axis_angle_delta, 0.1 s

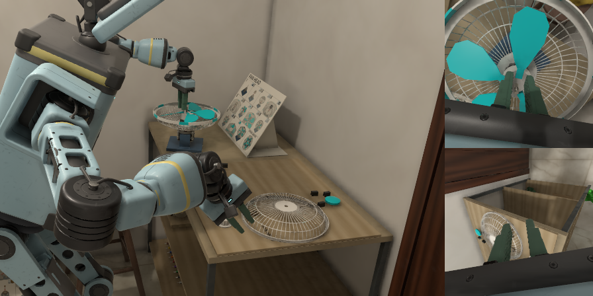R 477 -291 173, 56 22 -80, -72 -33 -60, 23. L 370 624 184, -1 0 -100, -45 89 0, 19. Base. Camera 262 -1235 754, 14 92 -37, 99 -13 7

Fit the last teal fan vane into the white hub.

right position: 0.0 0.0 0.0
left position: 0.1 -2.4 2.0; rotation: 0.00 0.00 1.00 6.0; gripper: 2.6
base: 0.0 0.0 0.0
